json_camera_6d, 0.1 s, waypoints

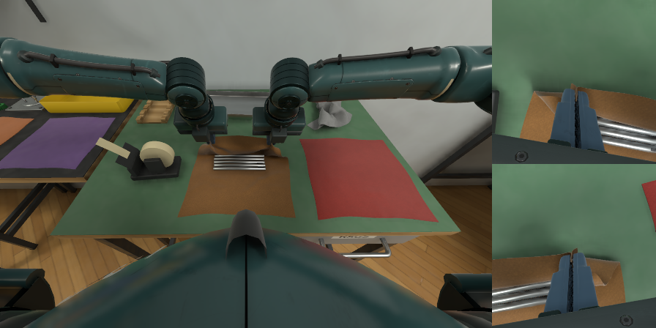R 70 -66 486, 0 30 95, 100 0 0, 2. L -99 -69 489, 0 29 96, 100 0 0, 2. Base. Head 0 50. Camera 1225, 0 -64 -77
{"right": {"position": [0.070, -0.066, 0.486], "rotation": [0.002, -0.954, 0.299, 1.000, 0.002, -0.001], "gripper": 0.002}, "left": {"position": [-0.099, -0.069, 0.489], "rotation": [0.000, -0.956, 0.295, 1.000, 0.000, 0.001], "gripper": 0.002}, "base": [0.000, 0.000, 0.000], "head": [0.001, 0.872]}

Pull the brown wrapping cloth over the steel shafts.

{"right": {"position": [0.070, -0.053, 0.480], "rotation": [-0.001, -0.980, 0.201, 1.000, -0.002, -0.006], "gripper": 0.002}, "left": {"position": [-0.099, -0.056, 0.484], "rotation": [0.004, -0.982, 0.191, 1.000, 0.005, 0.006], "gripper": 0.001}, "base": [0.000, 0.000, 0.000], "head": [0.003, 0.872]}
